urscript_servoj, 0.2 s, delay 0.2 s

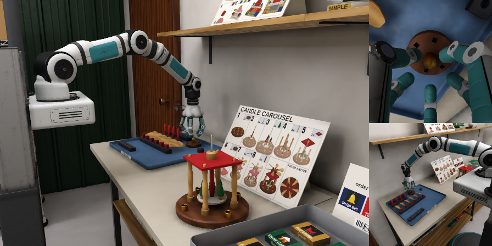R joints -22 70 56 0 54 42, 707 264 73, 0 0 -100, 94 -35 0, 46, tips 0 -31 147, 30 -10 146, 18 25 147, -18 25 146, -30 -10 146. Torso joints 816. Base. Camera -14 -1262 506, 39 89 -22, 91 -41 -2
servoj([-0.3851, 1.2142, 0.9767, 0.0047, 0.9462, 0.7359])
rq_move(181)
set_thumb([0.000, -0.031, 0.147])
set_index([0.030, -0.010, 0.146])
set_middle([0.018, 0.025, 0.147])
set_ring([-0.018, 0.025, 0.146])
set_little([-0.030, -0.010, 0.146])
set_torso([0.816])
set_base([0.000, 0.000, 0.0000])

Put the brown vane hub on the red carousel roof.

servoj([-0.3866, 1.2812, 0.9368, -0.0026, 0.9173, 0.7416])
rq_move(204)
set_thumb([0.000, -0.024, 0.147])
set_index([0.024, -0.008, 0.146])
set_middle([0.014, 0.020, 0.147])
set_ring([-0.014, 0.019, 0.147])
set_little([-0.023, -0.007, 0.147])
set_base([0.000, 0.000, -0.0002])
